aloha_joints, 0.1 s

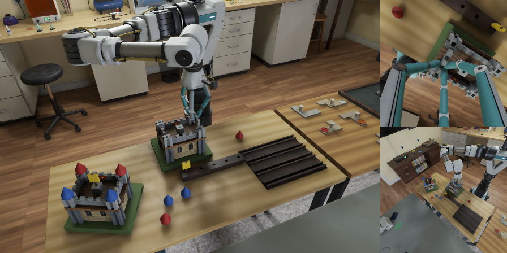R joints 109 69 -98 114 -78 95 -35, 402 -270 157, -10 4 -99, -18 -98 -2, 3, tips 0 -13 199, 4 4 199, -4 4 199. Torso joints 275. Base. Camera 1082 -665 720, -69 38 -61, 51 86 -4
[1.900, 1.205, -1.705, 1.989, -1.362, 1.664, -0.608, 0.02, 0.000, -0.013, 0.199, 0.004, 0.004, 0.199, -0.004, 0.004, 0.199, 0.275, 0.000, 0.000, 0.000]

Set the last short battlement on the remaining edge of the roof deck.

[1.894, 1.206, -1.707, 1.987, -1.369, 1.658, -0.611, 0.00, 0.000, -0.002, 0.196, -0.007, -0.004, 0.193, 0.008, -0.005, 0.193, 0.275, 0.000, 0.000, 0.000]
